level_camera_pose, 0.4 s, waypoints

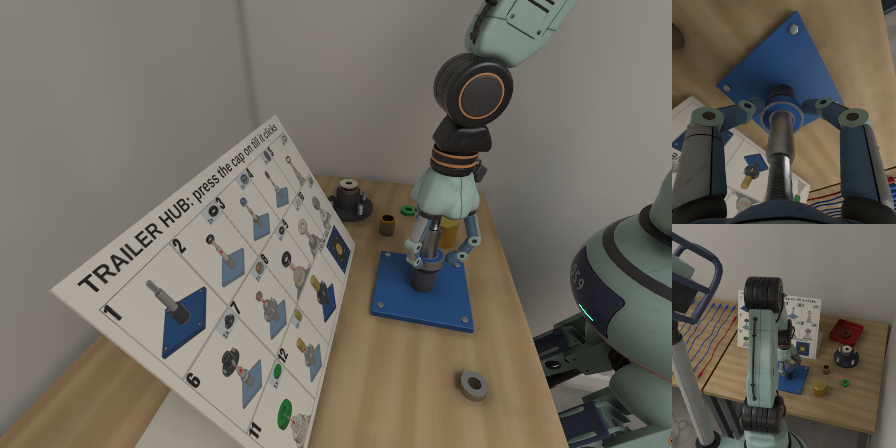R 160 331 408, -1 100 0, 19 1 -98, 50, tips 0 -33 146, 26 16 146, -30 17 146. Base. Camera 418, 0 56 83, 100 -1 0
R540583352499600500519501402050t500500500i500500500m500500500 B500500500

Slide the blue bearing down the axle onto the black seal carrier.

R540583352499600500519501402066t500493500i509505500m494503500
